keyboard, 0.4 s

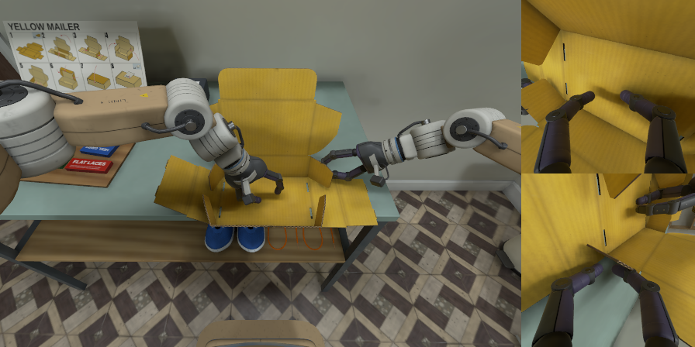R 174 474 407, -77 62 19, -60 -79 15, 12, tips 0 -16 146, 0 13 146. L 14 489 336, 42 90 10, -88 43 -20, 37, tips 0 26 145, 0 -28 147. Base. Head 0 50. Camera 517, 0 77 64, 100 0 0

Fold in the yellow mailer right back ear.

R> a37 r3 s3 q5 z3 index 0 1 0 L> z26
